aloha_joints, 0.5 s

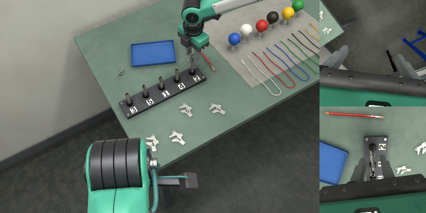R joints -45 111 18 84 109 -65 -49, 530 -635 121, -1 -1 -100, -77 64 0, 34. L joints 111 16 -89 90 -70 96 -105, 551 -15 369, 0 0 -100, 0 100 0, 110. Torso joints 633. Camera 446 106 937, 17 -52 -84, -98 -20 -7
[1.935, 0.271, -1.559, 1.566, -1.221, 1.680, -1.826, 1.00, -0.785, 1.946, 0.321, 1.468, 1.906, -1.126, -0.849, 0.31, 0.633]

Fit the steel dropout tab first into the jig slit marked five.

[1.935, 0.271, -1.558, 1.566, -1.221, 1.680, -1.826, 1.00, -0.801, 1.948, 0.325, 1.462, 1.912, -1.118, -0.854, 0.18, 0.633]
